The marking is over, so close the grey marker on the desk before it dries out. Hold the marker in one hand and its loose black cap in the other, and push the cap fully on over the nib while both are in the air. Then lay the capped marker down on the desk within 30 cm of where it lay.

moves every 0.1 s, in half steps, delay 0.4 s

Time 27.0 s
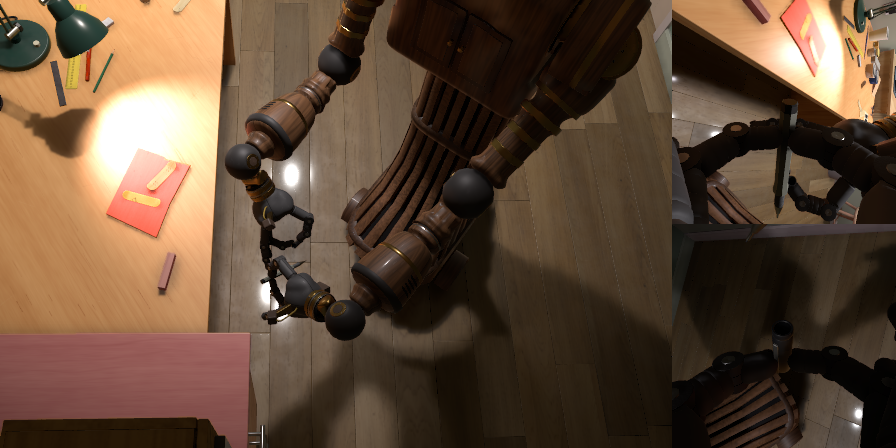C565 R510862404553570453416548476006t500486629i523578645m500510631r477578645e530825500 L493846378436554554488423562003t500512628i523413641m500491630r477413641e589798407

R517486484523522477500
R499488483513512486500 L501498502
R491492484506506493500t500514491i500499501m500477482 L500500500
R488494488t500513492m500478483 L501500497
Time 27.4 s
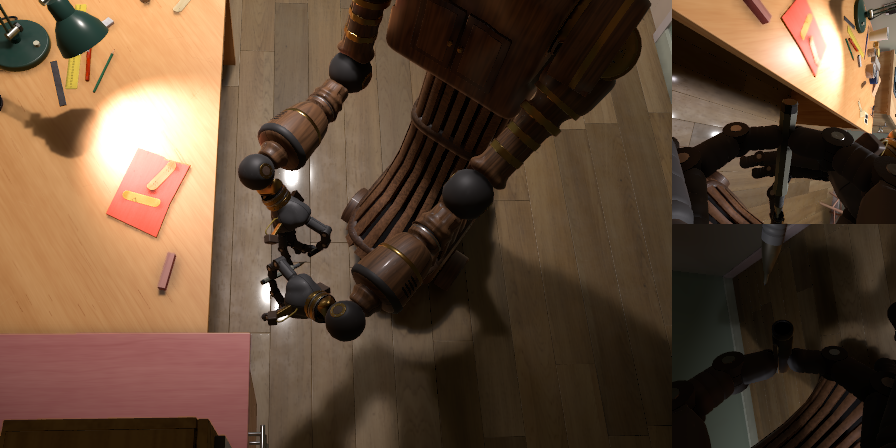C565 R521860400560566455432572515006t500486629i523578645m500510631r477578645e535825496 L493846378436554554488423562003t500512628i523413641m500491630r477413641e589798407

R493496494
hold
hold
hold
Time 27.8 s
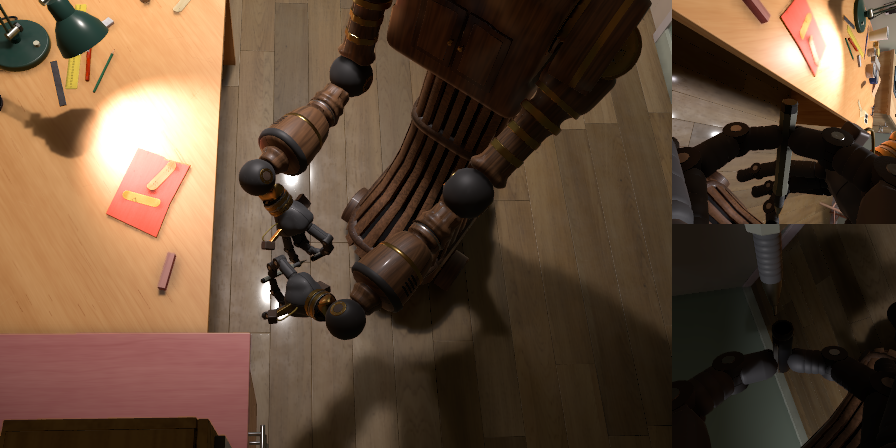C565 R520858396562564455442576527006t500486629i523578645m500510631r477578645e533823493 L493846377436554554487423562003t500512628i523413641m500492630r477413641e589798407

Lt500487493m500525478
R499500503 L499498503
R498498501497502503500
R496494500492504508500
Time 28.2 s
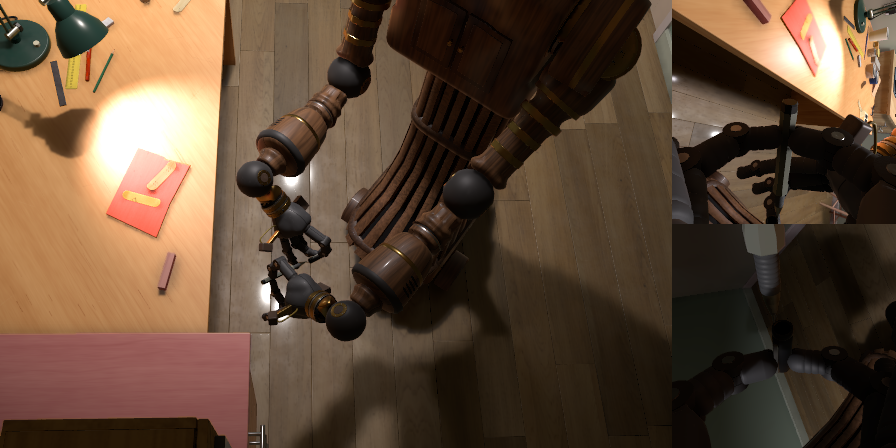C565 R520857396562564455441576527006t500486629i523577646m500510631r477578645e533823492 L493846377436554554487423562003t500512628i523413641m500492630r477413641e589798407

R494494496491506510500
R492494491491506508500 L501500502
R490494487492506506500
R488494488495506504500
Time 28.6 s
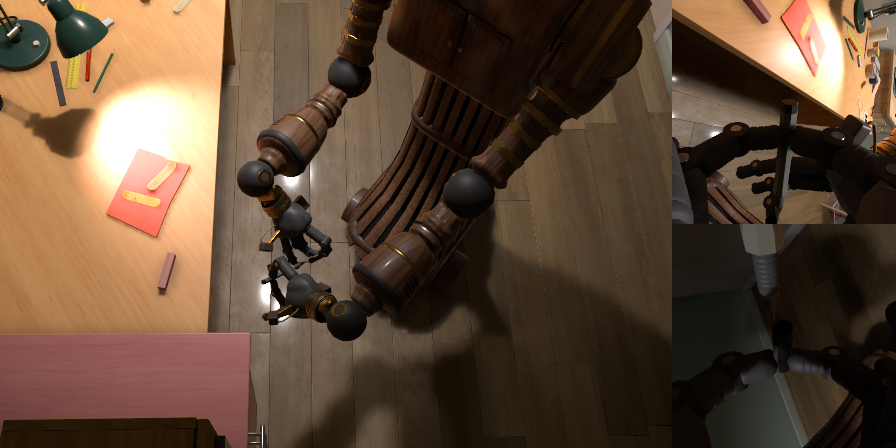C565 R520857395561564453440576526006t500486629i523577646m500510631r477578645e534824493 L493845377436554554487423562003t500512628i523413641m500492630r477413641e589797406

R488494488496506502500
R487494486496504502500
R489496490
R493496494498502501500
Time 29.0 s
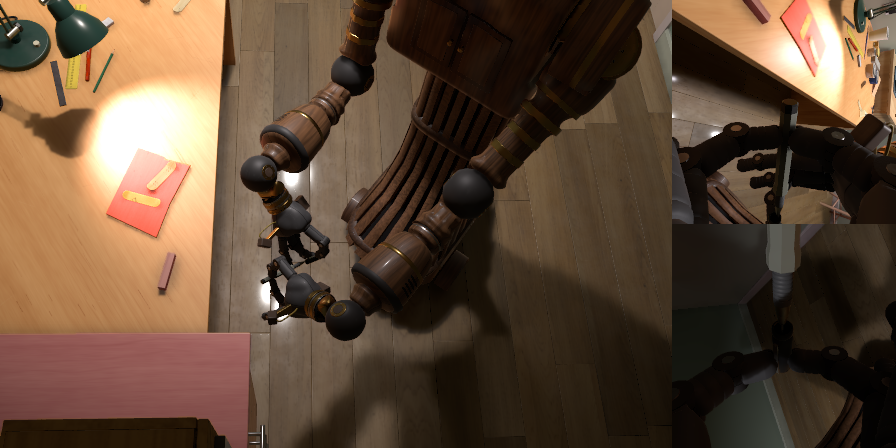C565 R518856393555565447437574525006t500486629i523577646m500510631r477578645e535824494 L493845378436554554488423562003t500512628i523413641m500492630r477413641e589798407

R497496497
R498498501
R496496502
R496496502t500514491m500476481 L500500500
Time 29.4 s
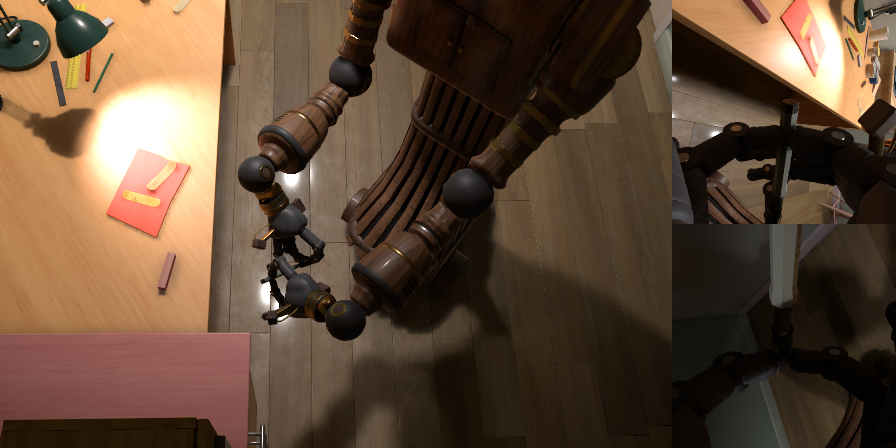C565 R515855390552564444437573525006t500486629i523577646m500510631r477578645e533824493 L493846377436554554488423563003t500512628i523413641m500492630r477413641e589798407

R496496502t500515490m500475479
R497496503
R498496501504496498500
R497496499507492497500
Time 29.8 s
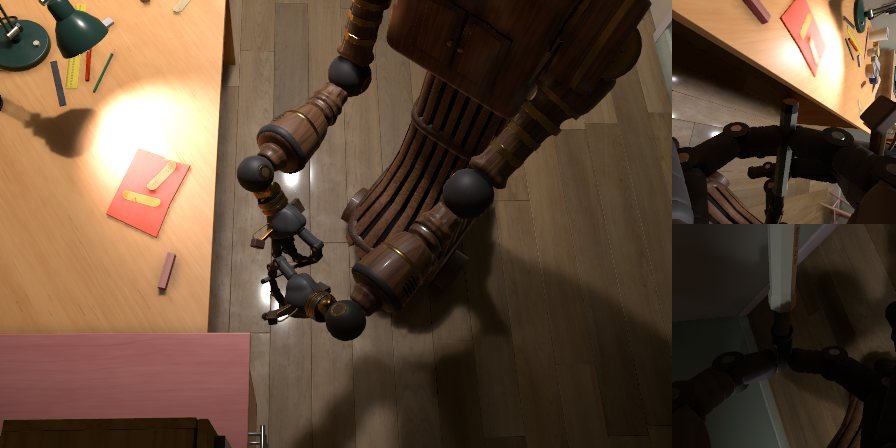C565 R514855391552564444437573525006t500486629i523577646m500510631r477578645e533824494 L493845377436554554488423563003t500512628i523413641m500492630r477413641e589798407

R497496499509490496500
R498496501508488494500 L501498502
R498496501505490496500
R499500498504494498500
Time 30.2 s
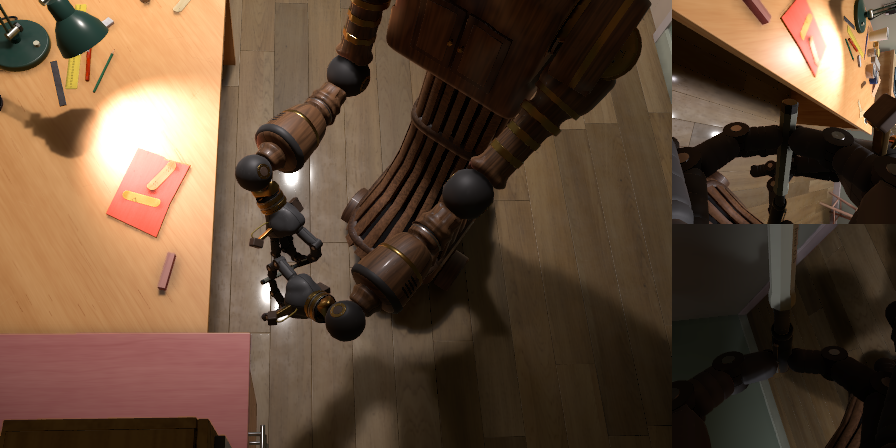C565 R513854391554565447437573525006t500486629i523577646m500510631r477578645e531823492 L493846377436554554487423562003t500512628i523413641m500492630r477413641e589798407

R501500497 L501500497
hold
hold
R498498501
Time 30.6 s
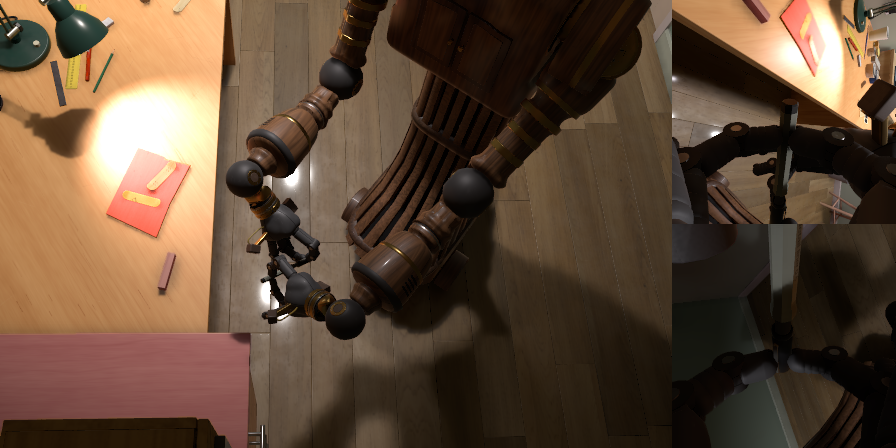C565 R513854391559565453438574524006t500486629i523577646m500510631r477578645e527821488 L493846378436554554487423562003t500512628i523413641m500492630r477413641e589798407

R495496498
R489496494
R488494492
R491494493
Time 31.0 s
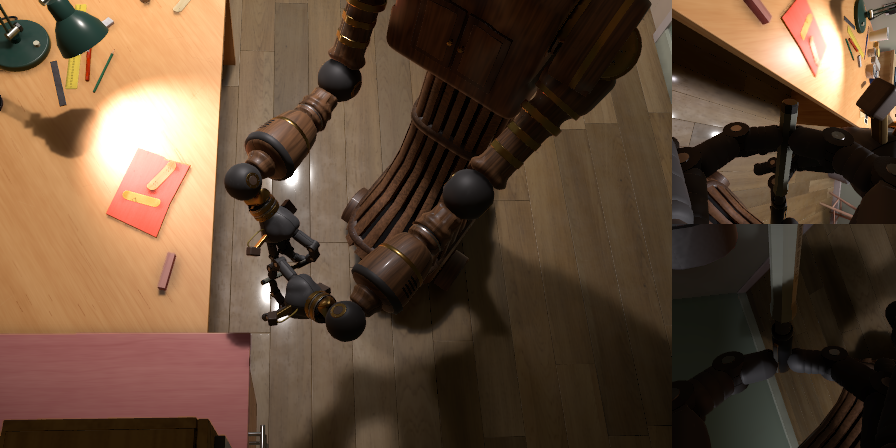C565 R513854391560566454437574524006t500486629i523577646m500510631r477578645e527821488 L493846377436554554487423562003t500512628i523413641m500492630r477413641e589798407

R493496494
R493496494
R492494497
hold
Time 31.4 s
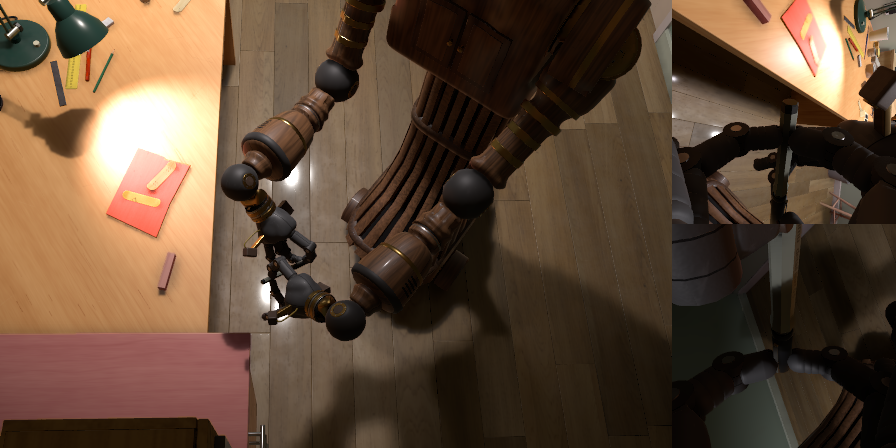C565 R511853389560566454437574524006t500486629i523577646m500510631r477578645e525820486 L493846377436554554487423562003t500512628i523413641m500492630r477413641e589798407

L504502505
hold
R495496498
L502504504
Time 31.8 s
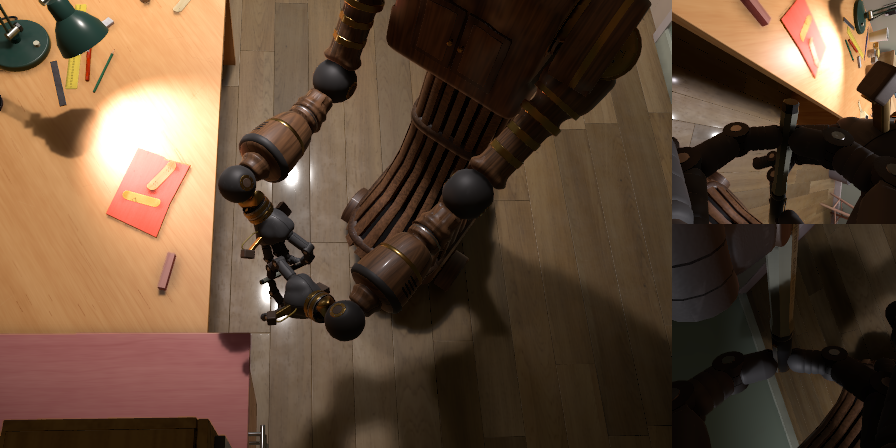C565 R510853389560566454438574524006t500486629i523577646m500510631r477578645e524819486 L493845377436554554488423563003t500512628i523413641m500492630r477413641e589797406

hold
hold
R497494497
R494494496
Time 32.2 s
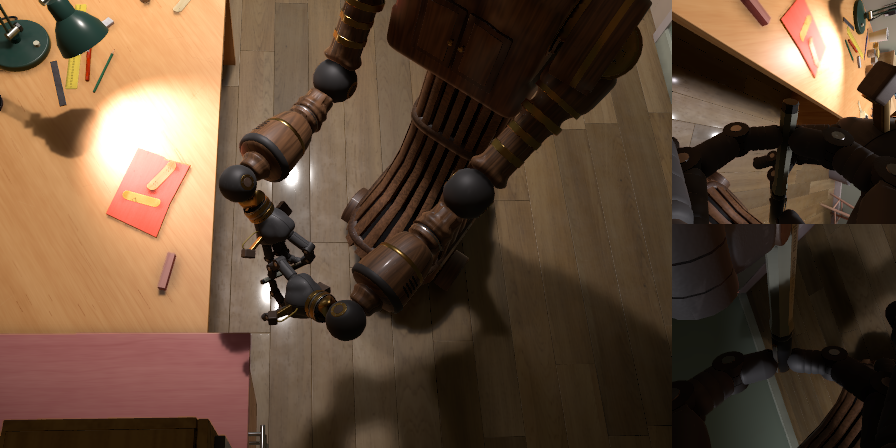C565 R510853389560566454438574524006t500486629i523577646m500510631r477578645e524819486 L493845377436554554488423563003t500512628i523413641m500492630r477413641e589797406

R493494494
R491494493
R491494493
R491492493
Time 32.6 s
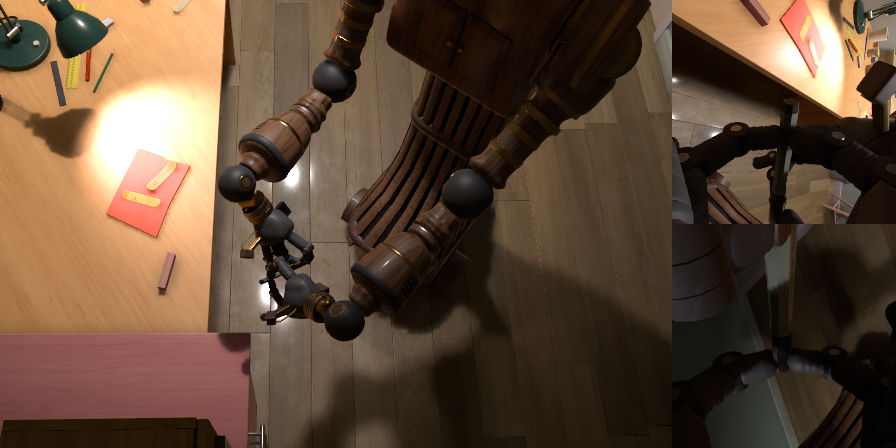C565 R510853389560566454438574525006t500486629i523577646m500510631r477578645e524819486 L493845377436554554488423563003t500512628i523413641m500492630r477413641e589797406

L507506506
hold
R494494496
hold
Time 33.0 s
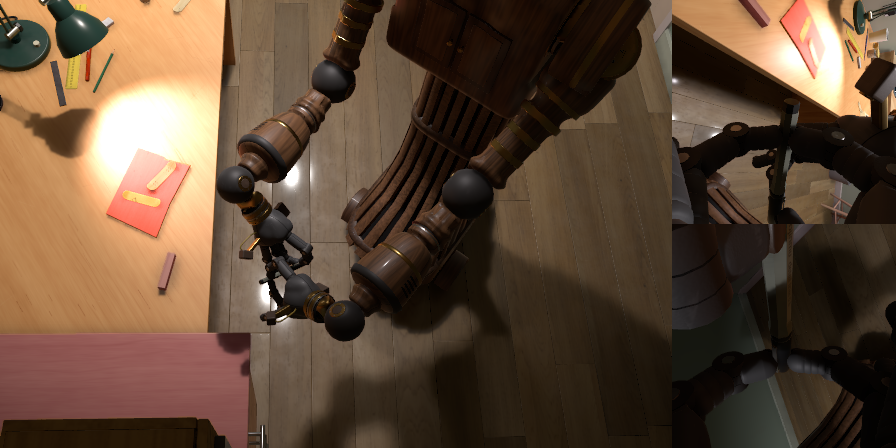C565 R509852388560566454438574524006t500486629i523577646m500510631r477578645e524819485 L492845377435554554488423563003t500512628i523413641m500492630r477413641e589797406

R495494498 L508506508
hold
R497494499 L508504508
R501498497 L508506503
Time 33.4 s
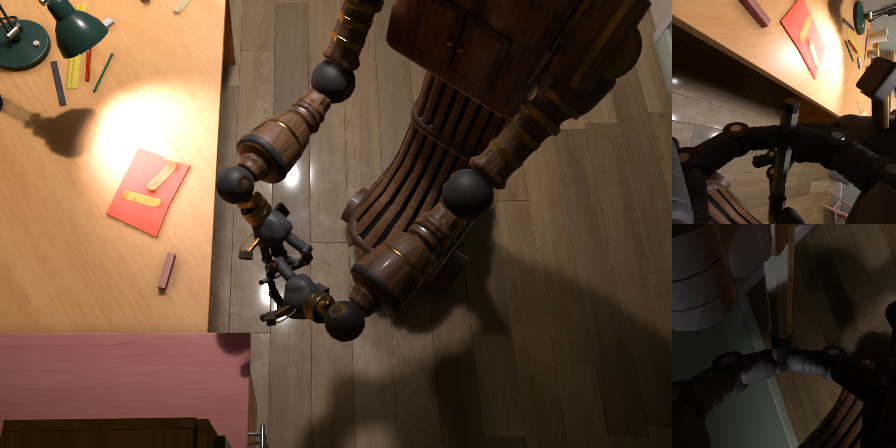C565 R509853388560566454438574525006t500486629i523577646m500510631r477578645e524819485 L492845377436554554488423563003t500512628i523413641m500492630r477413641e589797406

R504500498
R503500501
R503498501 L503502503
R501498502 Lt500487493m500525477
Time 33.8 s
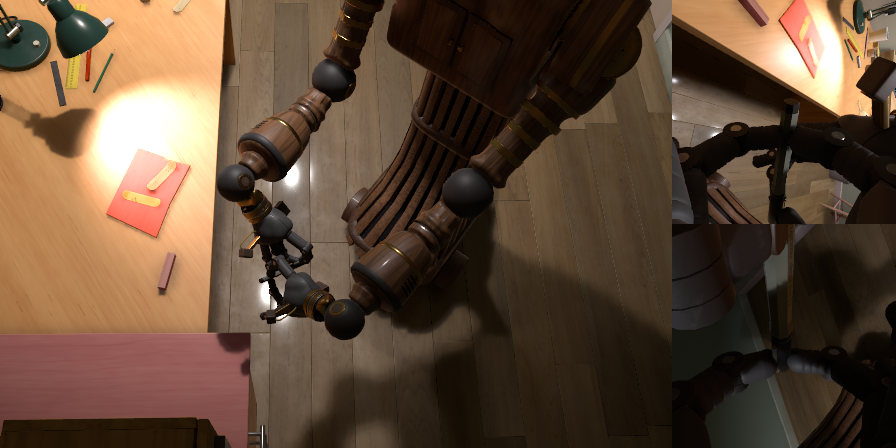C565 R510852389560566454437574524006t500486629i523577646m500510631r477578645e524819486 L493845378436554554488423563003t500512628i523413641m500492630r477413641e589797407

R501498502
hold
R498498501 L499500503
hold
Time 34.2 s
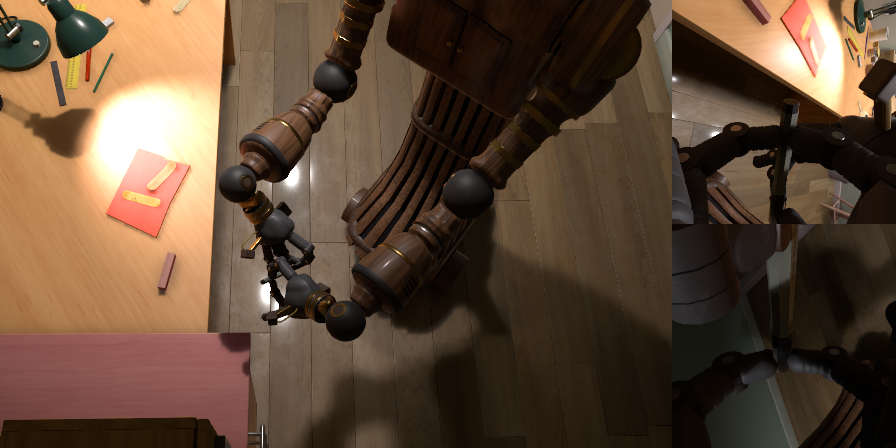C565 R511853389560566454438574524006t500486629i523577646m500510631r477578645e525819486 L493845377436554554488423563003t500512628i523413641m500492630r477413641e589798407

R502498504 L501498502
R503500503
R503502503 L498500501
R504502505
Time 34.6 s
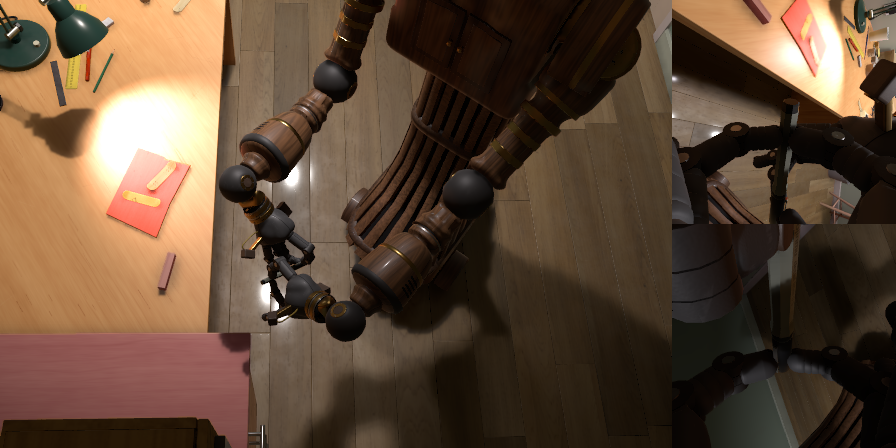C565 R511853389560566454438574524006t500486629i523577646m500510631r477578645e525819486 L493846377436554554487423562003t500512628i523413641m500492630r477413641e589798407

R504502505 L498498501
hold
hold
hold
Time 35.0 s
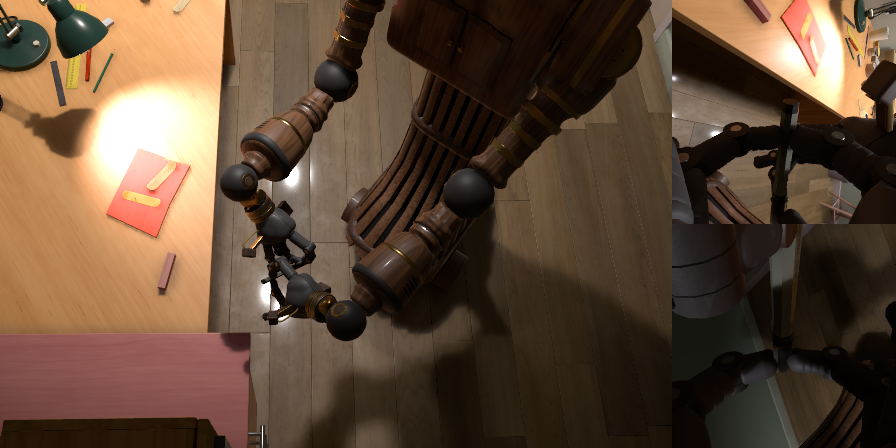C565 R511853389560566454437574524006t500486629i523577646m500510631r477578645e525820487 L494846377436554554487423562003t500513629i523413641m500492630r477413641e589798407

R504502500 L500500500
hold
hold
hold
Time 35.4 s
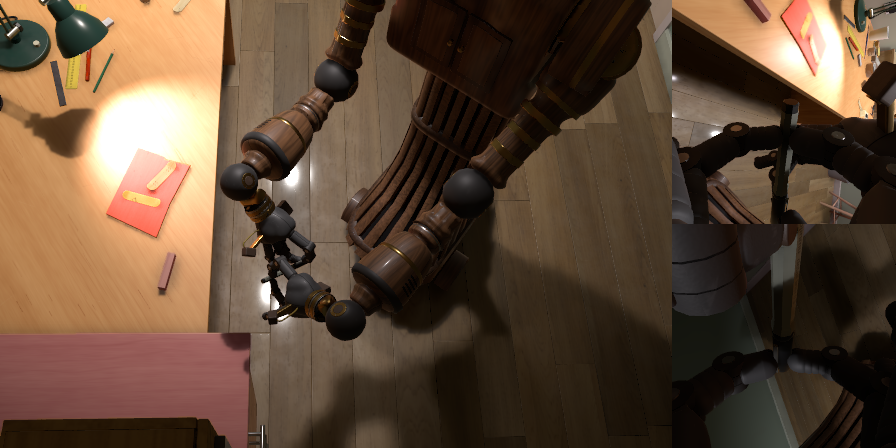C565 R511853390560566454438574525006t500486629i523577646m500510631r477578645e525820487 L493846378436554554487423562003t500513629i523413641m500492630r477413641e589798407

L500498500
hold
R503500503 L501500502
hold
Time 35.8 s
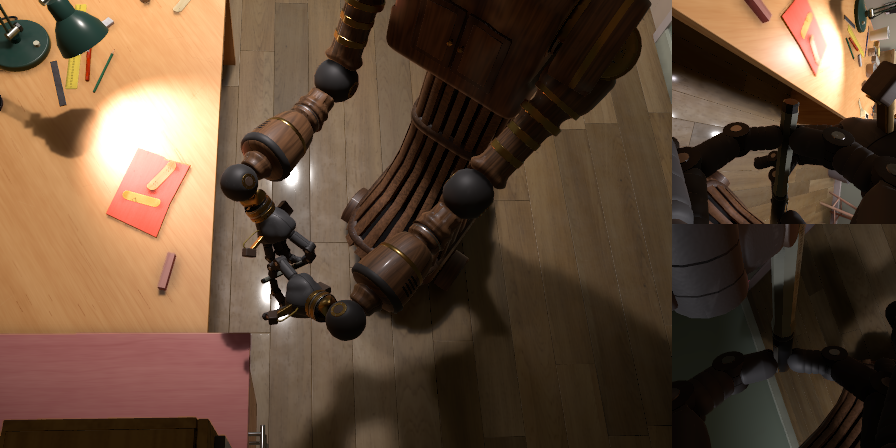C565 R511853390560566454438574525006t500486629i523577646m500510631r477578645e525820487 L494846378436554554487423562003t500513629i523413641m500492630r477413641e589798407

R503498501 L499496503
R501500497 L499498498
L500500496
hold
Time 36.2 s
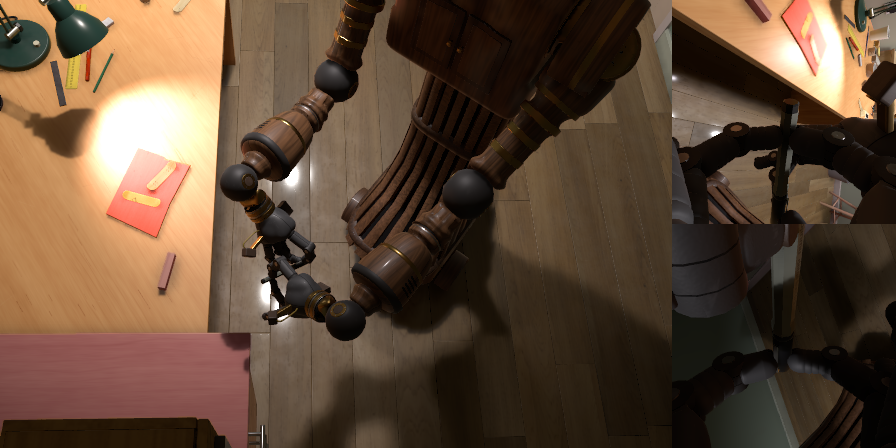C565 R511853390560566454438574525006t500486629i523577646m500510631r477578645e526820487 L494846378436554554488423562003t500513629i523413641m500492630r477413641e589799407

Lt500490495m500520484
R503498501 L499498503t500496498m500508495
Lt500501500m500499500
R501500502t500514491m500474478 Lt500502500m500498500
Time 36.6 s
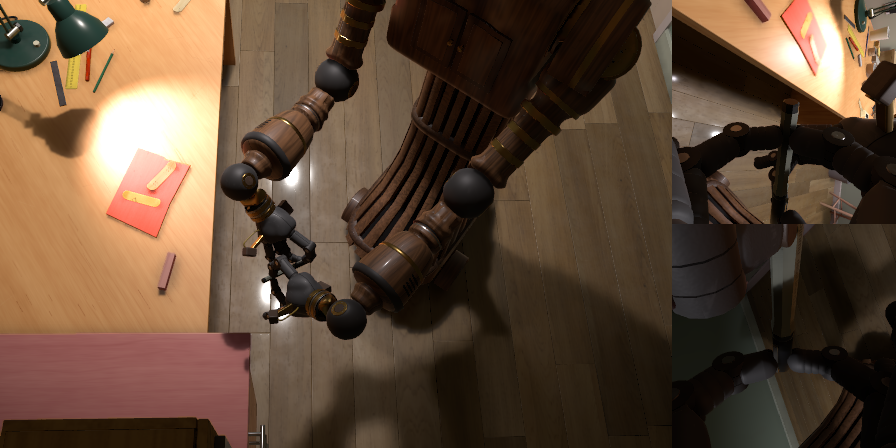C565 R511853390560566454438574525006t500486629i523577646m500510631r477578645e526820487 L494846378436554554487423562003t500513629i523413641m500492630r477413641e590799407

Lt500503500m500497500
Lt500505500m500496500
Lt500513501i500493495m500486500r500493495
Rt500513493m500476480 Lt500516501i500489492m500483500r500489492
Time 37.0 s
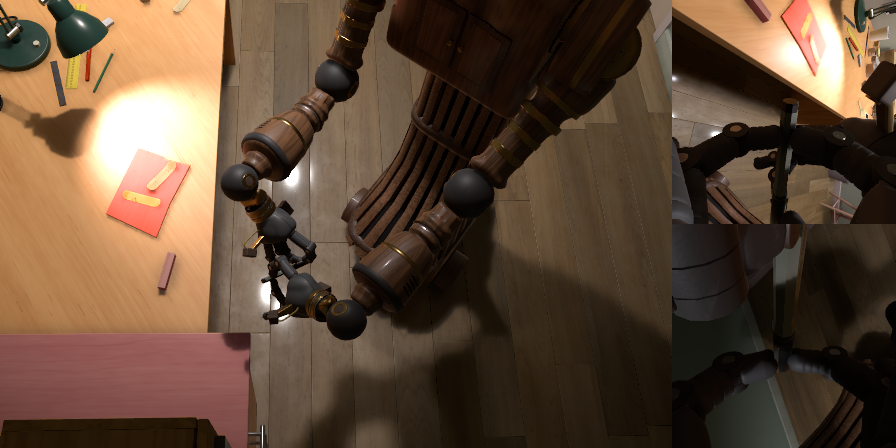C565 R511853389560566454438574525006t500487628i523577646m500510631r477578645e526820487 L494846378436554554487423562005t500514629i523413641m500491630r477413641e589798407

Rt500510495i500498500m500481485r500498501 Lt500511500i500489491m500487500r500489491
Rt500506497i500498501m500486489r500497501 Lt500506500i500492494r500492494
Ri500499500r500498500 Li500494495r500494495
Ri500501500r500501500
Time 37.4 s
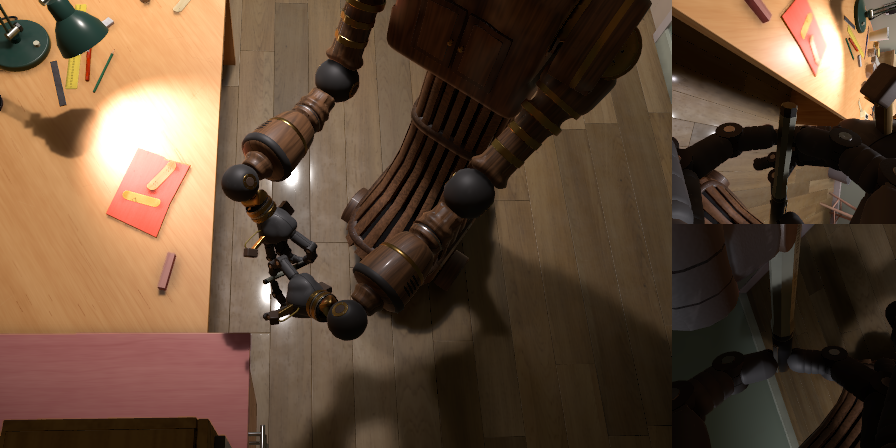C565 R512853390560566454437574524006t500486629i523577646m500510631r477578645e526820487 L494846378436554554487423562022t500522629i523410639m500482630r477410639e590798407

Rm500486490 Li500498498r500498498
hold
Li500499499r500499499
hold
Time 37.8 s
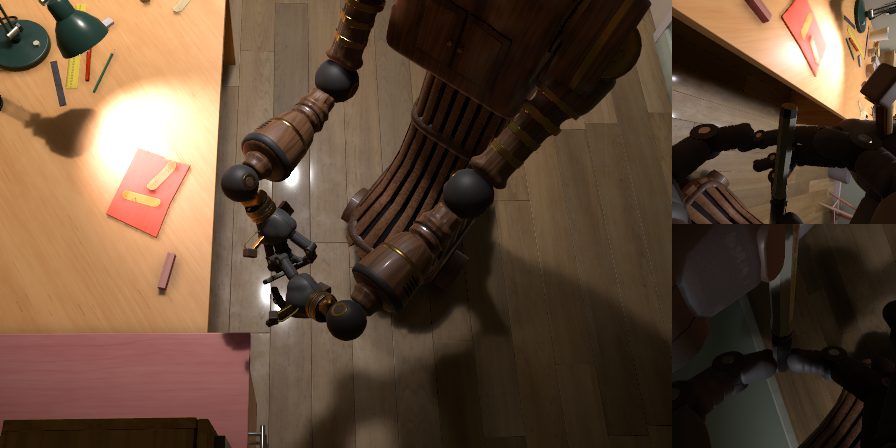C565 R512853390560566454437574524006t500486629i523576646m500510631r477575646e526820487 L494846378436554554487423562039t500530629i523399631m500472630r477399631e589798407

L500498500t500499499
R495502504 L499496498
R490504511499500503500 L500494496
R476508526501500508500 L505494496
R460512543502500514500 L507492495
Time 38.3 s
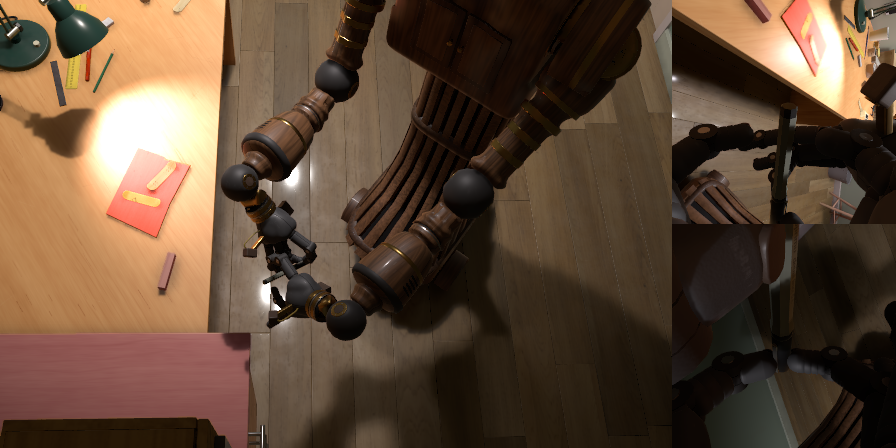C565 R511853390560566454437574524006t500486629i523577646m500510631r477577646e526820487 L494846378436554554487423562040t500530629i523397629m500472630r477397629e589798407

R444514561502500521500 L507492495
R431518578505498526500 L508490494
R428520590505496533500 L510490498
R429520594506494534500 L509492496
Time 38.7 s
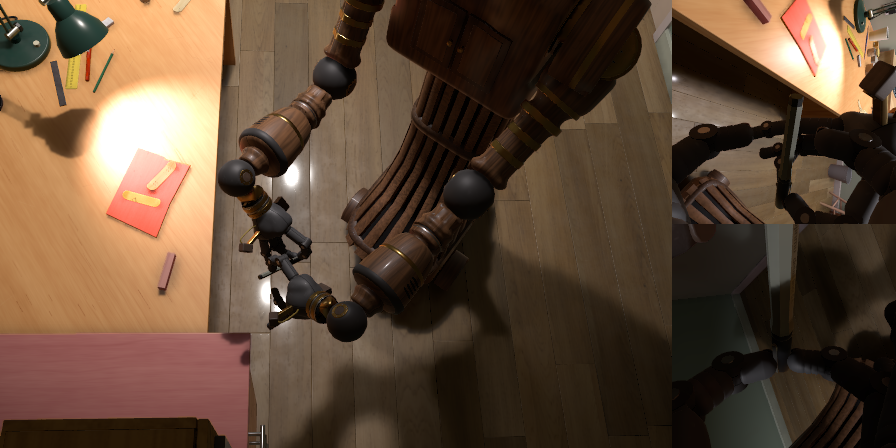C565 R504856397554571455432568525006t500486629i523577646m500510631r477577646e523821491 L494845376436554554487423562039t500529629i523397629m500472630r477397629e590798406

R433522592510490533500 L509492492
R432522590510488533500 L510492489
R433520592509488531500 L509494492
R434518596511486530500 L508494494
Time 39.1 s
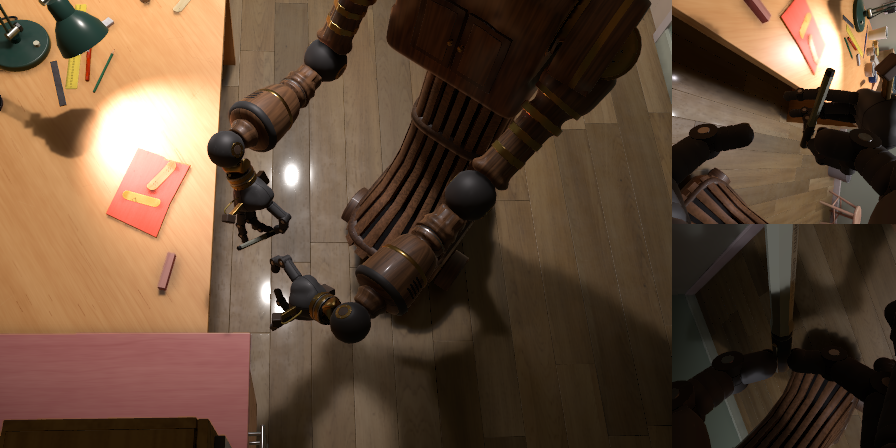C565 R490860415539582459418551526006t500486629i523577646m500510631r477577646e518823507 L496843376436554554487423563039t500529629i523397629m500472630r477397629e591799406

R436516599512484532500 L509492496
R437516601513482531500 L509490496
R437516601515480530500 L508492494
R436516599515478530500 L508494494
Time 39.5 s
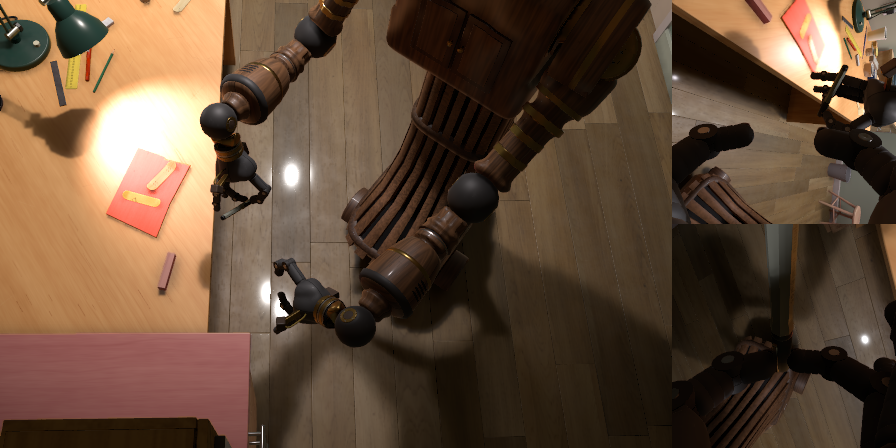C565 R475865436521593469406528520006t500486629i523577646m500510631r477577646e511822524 L498842373436554554487423562039t500529629i523397629m500472630r477397629e592799405

R436516599515476530500 L508492494
R439516600518474531500 L508492494
R439516600520470531500 L510490493
R439514600520468531500 L510490493
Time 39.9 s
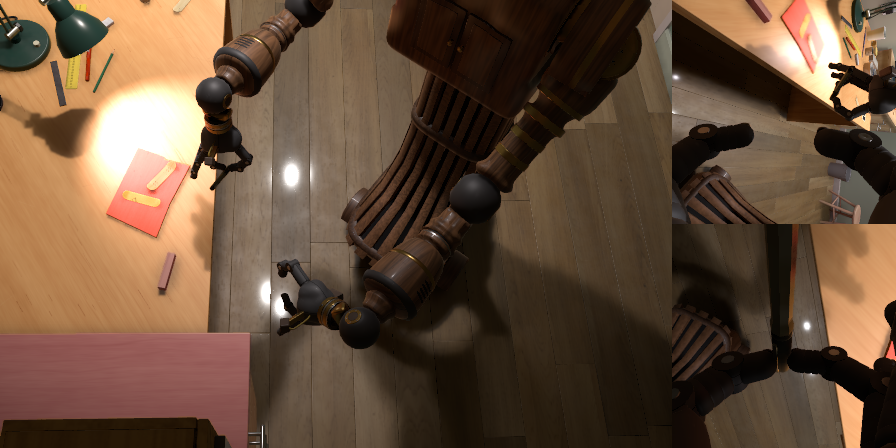C565 R460869459502598481400503506006t500486629i523577646m500510631r477577646e505817542 L500840372436554554487423563039t500529629i523397629m500472630r477397629e593800405

R438516599522466530500 L507492495
R436520595525462528500 L505494496
R438522588528460529500 L505496496
R442524582527460528500
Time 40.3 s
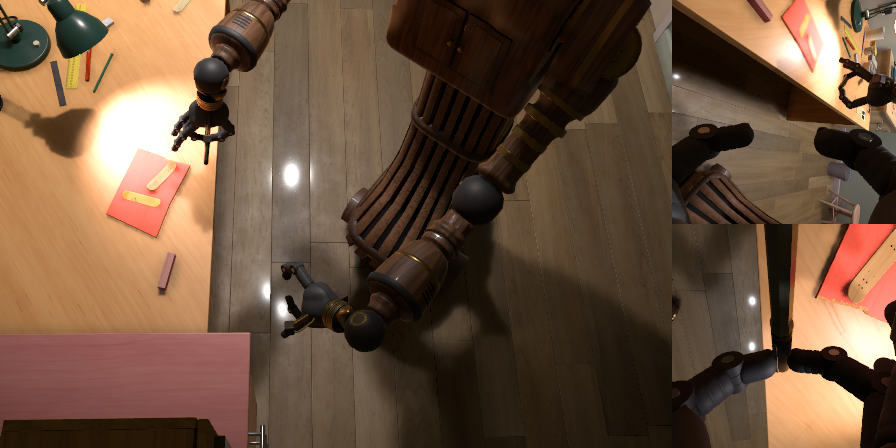C565 R444873484479598494405478479006t500486629i523577646m500510631r477577646e500807559 L502838370436554554487423563039t500529629i523397629m500472630r477397629e595800404

R449530570526460524500t500508497i500501499m500484488r500501499 L502498499
R457538558525462522500 L502498499
R469548539518470516500t500509495m500482485
R482552523511480510500t500511494m500480484 L502500499
